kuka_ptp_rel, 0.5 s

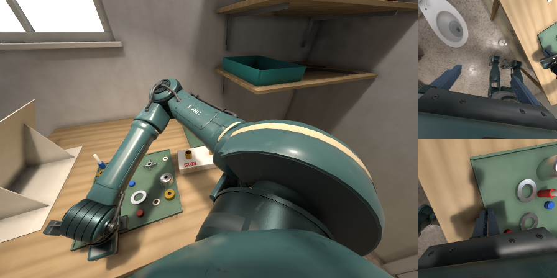R joints 96 24 -117 124 -120 74 59, 382 -73 841, 35 -4 -94, 70 -65 28, 5. L joints -5 125 38 118 -45 96 -136, 307 281 1162, 0 0 -100, 0 -100 0, 110. Torso joints 363. Base. Head -61 38. Camera 72 -75 1304, 39 -69 -61, -87 -49 0

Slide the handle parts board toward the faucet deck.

R: PTP_REL {A1 -2.16, A2 -6.85, A3 2.05, A4 1.88, A5 -0.12, A6 4.84, A7 7.73}
R: GRIP(0.0)
